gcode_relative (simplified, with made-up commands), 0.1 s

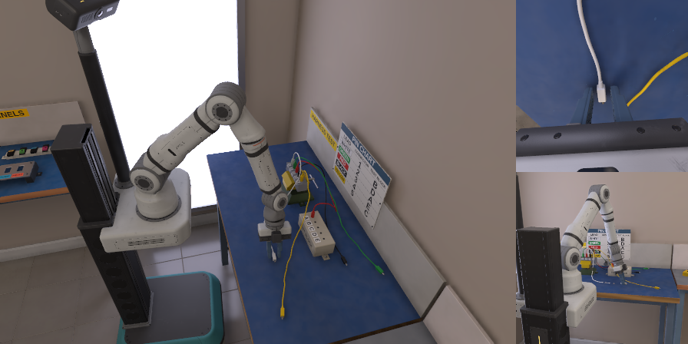R 463 -199 18, -1 -29 -96, 100 0 -1, 24. Base. Camera 274 -946 1047, 12 75 -64, 99 -15 2

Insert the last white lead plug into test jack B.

G91 G1 X0.0 Y0.0 Z-1.3
